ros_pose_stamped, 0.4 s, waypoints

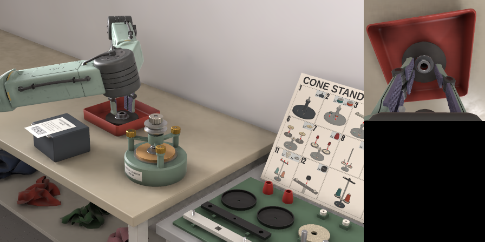R 679 -18 844, 0 0 -100, -98 19 0, 41. Base. Camera -433 -1293 1571, 67 62 -42, 69 -73 2
pose: {position: {x: 0.6789, y: -0.0177, z: 0.8438}, orientation: {x: 0.636, y: -0.771, z: 0.000, w: 0.000}}
gripper: {position: 0.0408}
base: {forward: 0.0000, left: 0.0000, turn_left: 0.000}

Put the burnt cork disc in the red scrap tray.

pose: {position: {x: 0.6721, y: -0.0176, z: 0.9258}, orientation: {x: 0.636, y: -0.772, z: 0.000, w: -0.001}}
gripper: {position: 0.0808}
base: {forward: -0.0001, left: 0.0000, turn_left: 0.000}
